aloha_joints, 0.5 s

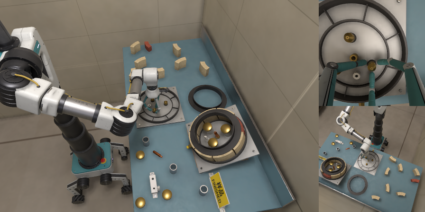R joints 65 19 -96 95 65 -79 -153, 520 19 37, 0 -1 -100, -61 -79 0, 32, tips 0 -22 199, 20 11 199, -20 12 199. Torso joints 485. Base. Camera 448 -791 1086, 8 62 -78, 98 -18 -4
[1.139, 0.337, -1.681, 1.652, 1.127, -1.371, -2.671, 0.19, 0.000, -0.022, 0.199, 0.020, 0.011, 0.199, -0.020, 0.012, 0.199, 0.485, 0.000, 0.000, 0.000]

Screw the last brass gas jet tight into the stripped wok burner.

[1.157, 0.338, -1.704, 1.656, 1.141, -1.353, -2.861, 0.12, 0.000, -0.019, 0.199, 0.016, 0.009, 0.200, -0.013, 0.007, 0.199, 0.485, 0.000, 0.000, 0.000]
